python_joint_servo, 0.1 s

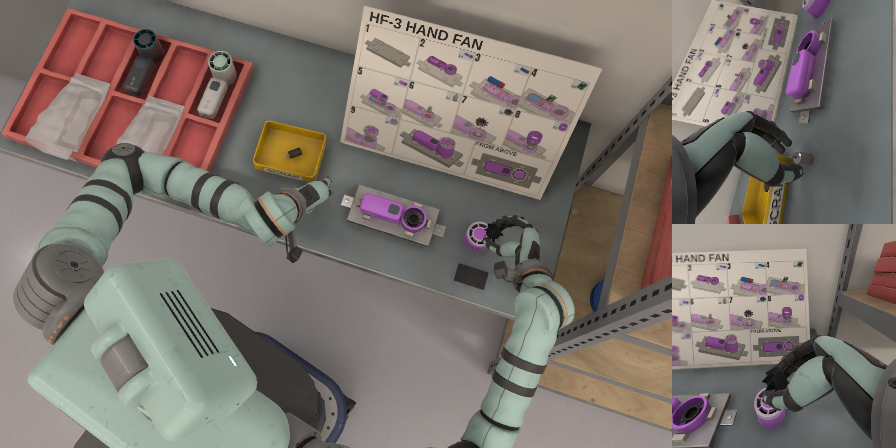R joints 30 38 0 96 83 -74 56, 580 -245 103, 8 72 -69, 99 -12 -1, 30, tips 13 16 105, 17 59 105, 3 59 105. L joints 53 37 -59 121 53 -115 91, 464 84 41, 15 25 -96, -94 33 -6, 27, tips 12 -20 104, 18 -59 105, 3 -60 105. Torso joints 220. Base. Camera 146 -215 1263, 24 18 -95, 56 -83 -2
right.servo_j([0.515, 0.659, 0.005, 1.677, 1.455, -1.287, 0.970])
right.gripper.move(0.030)
right.move_thumb(0.013, 0.016, 0.105)
right.move_index(0.017, 0.059, 0.105)
right.move_middle(0.003, 0.059, 0.105)
left.servo_j([0.918, 0.649, -1.030, 2.110, 0.917, -2.001, 1.583])
left.gripper.move(0.027)
left.move_thumb(0.012, -0.020, 0.104)
left.move_index(0.018, -0.059, 0.105)
left.move_middle(0.003, -0.060, 0.105)
torso.move(0.220)
base.move(0.000, 0.000, 0.000)

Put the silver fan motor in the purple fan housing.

right.servo_j([0.515, 0.658, 0.005, 1.675, 1.454, -1.286, 0.968])
right.gripper.move(0.016)
right.move_thumb(0.013, 0.029, 0.102)
right.move_index(0.016, 0.050, 0.103)
right.move_middle(0.004, 0.055, 0.104)
left.servo_j([0.899, 0.687, -0.979, 2.110, 0.962, -1.898, 1.610])
